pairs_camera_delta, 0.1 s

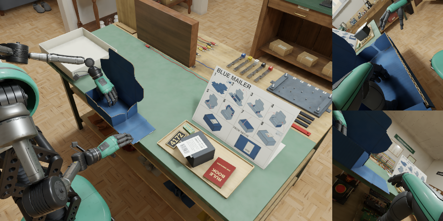R -210 165 1273, 47 25 85, 58 -81 -8, 96, tips 15 -12 123, 22 106 124, 4 106 126, -13 107 122, -28 104 102. L -324 -50 1479, 1 71 71, -72 -48 49, 60, tips 15 -10 124, 21 -84 125, 4 -85 125, -13 -85 121, -28 -87 109. Base. Camera 1847, 0 -71 -71

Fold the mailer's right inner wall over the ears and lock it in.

R: position x=-12 y=+32 z=+18 rotation rx=+8.8 ry=+6.6 rz=-6.9 thumb thumb_x=+0 thumb_y=+0 thumb_z=+0 index index_x=-1 index_y=+0 index_z=+0 middle middle_x=+0 middle_y=+0 middle_z=+0 ring ring_x=+0 ring_y=+0 ring_z=+0 little little_x=+0 little_y=+0 little_z=+0 | L: position x=-1 y=+5 z=+6 rotation rx=-0.1 ry=+0.0 rz=+0.2 grip=-1 thumb thumb_x=-1 thumb_y=-2 thumb_z=+0 index index_x=+0 index_y=-1 index_z=+0 middle middle_x=+0 middle_y=-1 middle_z=+1 little little_x=+0 little_y=-1 little_z=+0 | base forward=+0 left=+0 turn_left=+0.0
